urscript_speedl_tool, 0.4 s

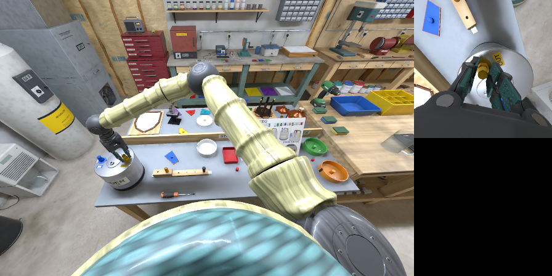R -459 630 436, 0 100 1, -66 0 -75, 26. Base. Head -20 48. Camera 860, 0 74 67, 100 0 0

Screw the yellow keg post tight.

speedl(in_tool([0.000, 0.001, 0.001, -0.01, -0.01, -1.15]), a=5)
rq_move(232)
set_base([0.000, 0.000, 0.000])
set_head([0.00, 0.00])
